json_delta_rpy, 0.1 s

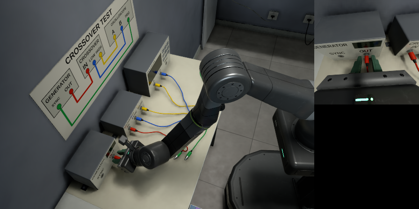R 789 94 50, 72 -24 -65, -32 -95 0, 29. Camera 522 497 938, 12 -59 -80, -99 -8 -9

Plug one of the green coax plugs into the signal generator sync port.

{"arm": {"position": {"x": -2.8, "y": 0.3, "z": 2.9}, "rotation": {"roll": 0.1, "pitch": 1.0, "yaw": 1.0}}}
